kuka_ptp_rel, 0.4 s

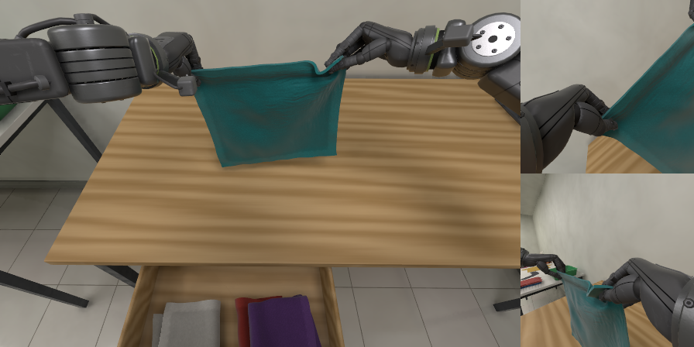R joints 80 63 -69 105 130 -35 7, 529 -126 1106, -9 81 -57, 86 36 37, 0, tips 12 37 105, 19 44 106, 3 42 107, -11 38 102, -22 39 91. L joints 116 53 -103 129 42 -61 84, 535 115 1083, 46 -15 -88, -86 15 -48, 0, tips 13 -31 105, 18 -44 106, 5 -41 105, -10 -38 102, -24 -40 92. Torso joints 656. Base. Head 0 52. Camera 129 0 1319, 61 0 -79, 0 -100 0

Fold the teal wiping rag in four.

R: PTP_REL {A1 0.81, A2 0.68, A3 -2.16, A4 0.87, A5 -2.06, A6 1.64, A7 5.76}
R: SET_thumb({thumb_x 0.0, thumb_y -0.9, thumb_z 0.7})
L: PTP_REL {A1 1.48, A2 -0.82, A3 -0.09, A4 2.28, A5 -2.56, A6 -6.26, A7 0.45}
